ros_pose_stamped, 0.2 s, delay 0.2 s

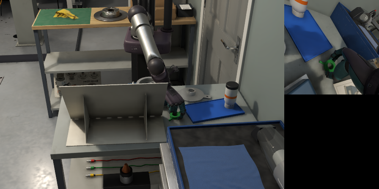R 752 209 17, 0 0 -100, 66 75 0, 40, tips 15 19 124, 23 73 125, 6 74 125, -9 40 62, -21 40 56. Base. Camera 2093 168 958, -84 -7 -53, -8 100 0
pose: {position: {x: 0.7522, y: 0.2094, z: 0.0174}, orientation: {x: -0.355, y: -0.935, z: 0.001, w: 0.000}}
gripper: {position: 0.0402}
thumb: {thumb_x: 0.0152, thumb_y: 0.0186, thumb_z: 0.1244}
index: {index_x: 0.0234, index_y: 0.0733, index_z: 0.1251}
middle: {middle_x: 0.0063, middle_y: 0.0742, middle_z: 0.1252}
ring: {ring_x: -0.0094, ring_y: 0.0402, ring_z: 0.0618}
little: {little_x: -0.0208, little_y: 0.0396, little_z: 0.0556}
base: {forward: 0.0000, left: 0.0000, turn_left: 0.000}

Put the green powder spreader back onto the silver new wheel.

pose: {position: {x: 0.7428, y: 0.2094, z: 0.0754}, orientation: {x: -0.389, y: -0.921, z: 0.001, w: 0.001}}
gripper: {position: 0.0256}
thumb: {thumb_x: 0.0161, thumb_y: 0.0356, thumb_z: 0.1208}
index: {index_x: 0.0226, index_y: 0.0658, index_z: 0.1238}
middle: {middle_x: 0.0064, middle_y: 0.0638, middle_z: 0.1223}
ring: {ring_x: -0.0100, ring_y: 0.0406, ring_z: 0.0576}
little: {little_x: -0.0208, little_y: 0.0402, little_z: 0.0527}
base: {forward: 0.0002, left: 0.0000, turn_left: 0.001}
